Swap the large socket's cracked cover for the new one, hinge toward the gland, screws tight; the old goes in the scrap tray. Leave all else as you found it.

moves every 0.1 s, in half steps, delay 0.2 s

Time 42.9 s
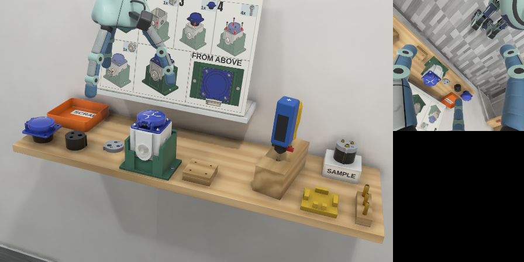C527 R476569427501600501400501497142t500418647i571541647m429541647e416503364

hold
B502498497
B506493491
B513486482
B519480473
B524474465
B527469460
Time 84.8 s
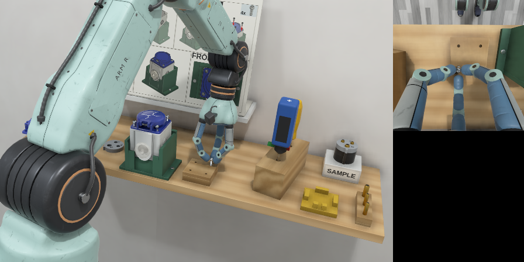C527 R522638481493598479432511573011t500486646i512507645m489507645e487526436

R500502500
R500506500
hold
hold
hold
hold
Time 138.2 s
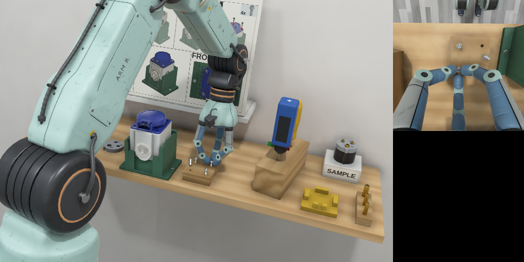C527 R522640481493598479432511573009t500488646i511507646m490506646e488526437

R500492500
R500480500
R495462504500498500500
R487444511500492500500
R466430524500480500500
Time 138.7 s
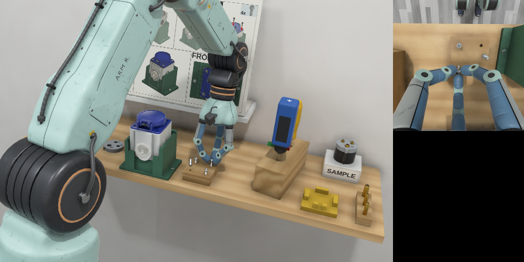C527 R522638481493598479432511573008t500488646i511507646m490505646e487526436

R447424537498468499500
R438422545498462499500
R435424546499460502500
R426432541499458502500
R417440533497456501500
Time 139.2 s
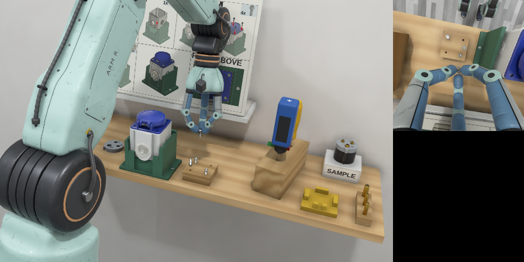C527 R512619488499598478418512556008t500488646i511507646m490505646e479520432

R405460522497450501500
R396478512497446501500
R400498505499448502500
R416512503499456502500
R449526501499474502500
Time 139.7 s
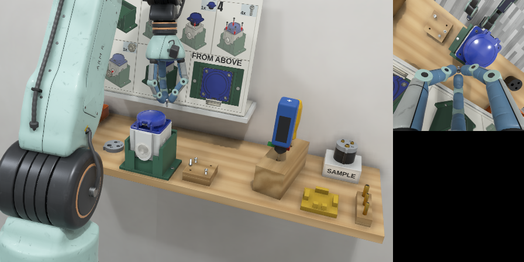C527 R488606496509597478402513515008t500488646i511507646m490505646e468516429

R481532501
R500524500
hold
hold
hold
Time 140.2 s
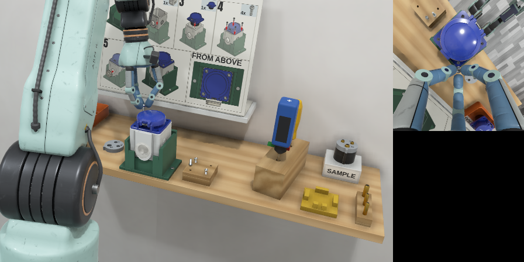C527 R476612496513597480401512494008t500488646i511507646m490505646e464516430

R501502494
R503506490
R504506493
R502508497
R500508500
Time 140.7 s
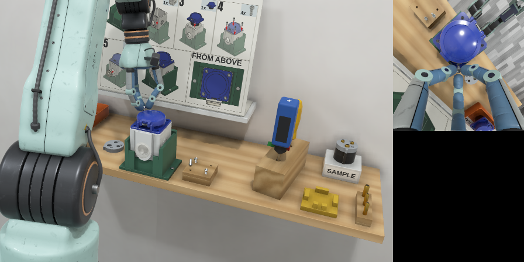C527 R477612495513597480401512495008t500488646i511507646m490505646e464515429

R500506500
R500504500
hold
hold
hold
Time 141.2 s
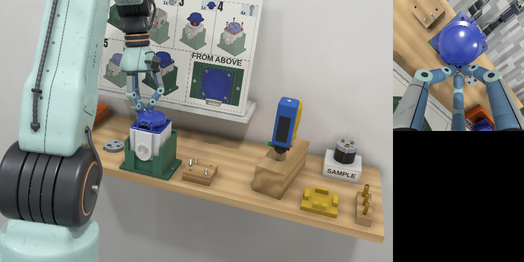C527 R477614495513597480401512495008t500488646i511507646m490505646e464516430

hold
R500502500
R500506500
R500508500
hold
Ri499497499
hold
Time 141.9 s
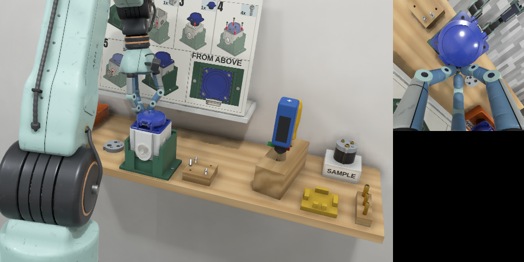C527 R477615495513597480401512495008t500487646i510507646m490505646e464516430

hold
R500502500
R500504500
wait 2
R500498500
R500496500
R500494500
R500490500
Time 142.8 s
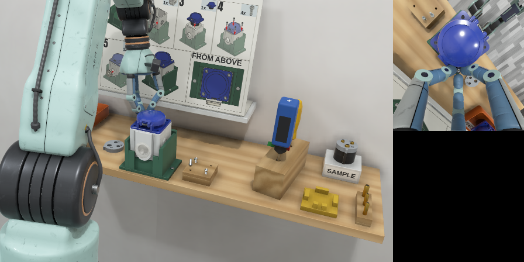C527 R477615495513597480401512495008t500487646i511506646m490505646e464516430

R500486500
R499486502i498500500
R497490505
R495492509
R496496507m501500500
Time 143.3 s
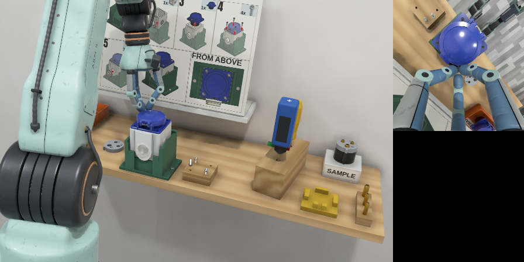C527 R477613495513597480401512495006t500489646i510504645m490505646e464515429

Ri499499499
hold
Rm501499499
R500498500
R500486500500504500500
R503476499500510500500
R512480495501534498500t500499501i501501501m499501501
